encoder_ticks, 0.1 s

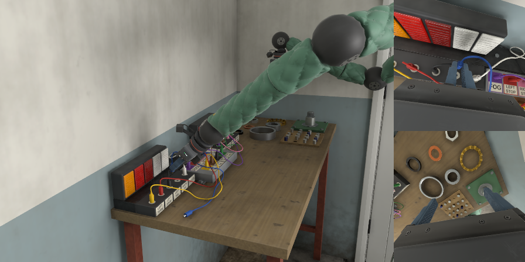R joints 50 6 -36 79 34 -116 39, 888 5 254, 0 0 -100, 0 -100 0, 110. L joints 58 83 -94 84 30 -21 75, 710 859 89, 65 28 -70, 38 -93 -1, 12. Torso joints 900. Camera -273 1626 604, 71 -64 -30, -67 -74 -3
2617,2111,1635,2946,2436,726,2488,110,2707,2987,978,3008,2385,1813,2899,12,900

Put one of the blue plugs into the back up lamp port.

2617,2112,1635,2947,2436,726,2488,110,2678,2995,991,3025,2334,1811,2958,0,900
